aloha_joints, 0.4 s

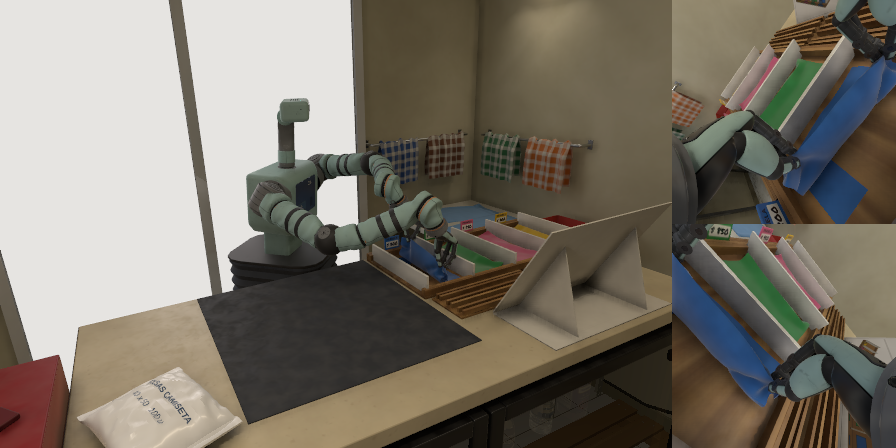R joints 66 40 -21 60 99 -105 5, 628 -263 55, -8 -8 -99, 71 70 -11, 0, tips 12 29 105, 18 39 104, 3 36 104. L joints 111 2 -84 53 114 -113 142, 513 -131 75, -8 -5 -100, -84 -53 10, 0, tips 13 -28 104, 18 -38 104, 3 -36 105. Torso joints 303. Base. Camera 753 -1522 589, -32 90 -31, 94 32 -5
[1.931, 0.038, -1.470, 0.929, 1.997, -1.971, 2.479, 0.00, 0.013, -0.028, 0.104, 0.018, -0.038, 0.104, 0.003, -0.036, 0.105, 1.152, 0.706, -0.359, 1.046, 1.729, -1.829, 0.091, 0.00, 0.012, 0.029, 0.105, 0.018, 0.039, 0.104, 0.003, 0.036, 0.104, 0.303, 0.000, 0.000, 0.000]

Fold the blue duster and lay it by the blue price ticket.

[1.946, 0.123, -1.432, 1.001, 1.935, -1.943, 2.343, 0.00, 0.015, -0.047, 0.097, 0.015, -0.026, 0.098, 0.005, -0.032, 0.102, 1.189, 0.685, -0.353, 1.014, 1.719, -1.806, 0.082, 0.01, 0.015, 0.049, 0.097, 0.016, 0.027, 0.099, 0.004, 0.032, 0.101, 0.303, 0.000, 0.000, 0.000]
